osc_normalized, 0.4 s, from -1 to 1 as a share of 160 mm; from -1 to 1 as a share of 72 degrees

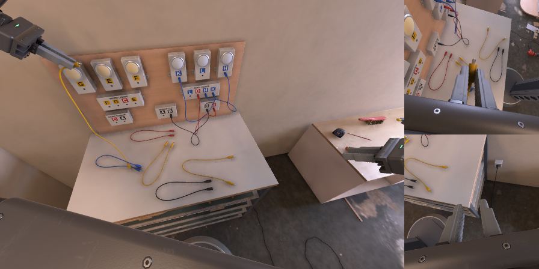R 486 -390 333, 44 48 -76, 74 -67 1, 25. L 480 494 538, 31 -61 -73, -89 -45 0, 11. Base. Head 12 50. Camera 125 17 745, 63 14 -77, 21 -98 0

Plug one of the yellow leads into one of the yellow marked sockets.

[0.000, 0.000, 0.000, 0.000, 0.000, 0.000, 0.54, 0.159, 0.011, 0.560, -0.018, -0.016, 0.195, 0.99, 0.000, 0.000, 0.000, 0.000, 0.000]
